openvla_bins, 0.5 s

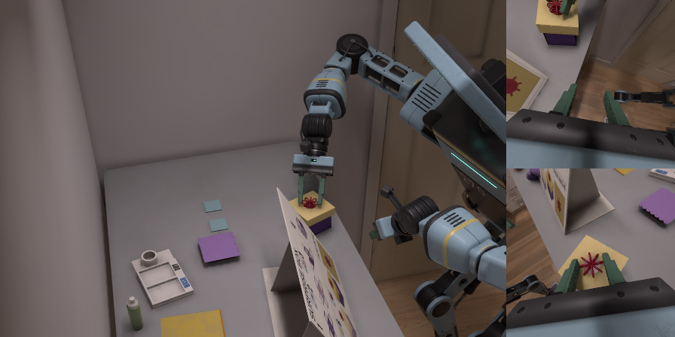R 158 86 1775, -11 98 -15, -98 -8 17, 43. L 334 162 1642, -19 28 94, 94 -22 25, 50. Base. Camera 1993, -3 -82 -58

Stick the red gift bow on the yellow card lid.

128 130 129 128 128 128 178 128 128 128 128 128 128 116 128 128 128
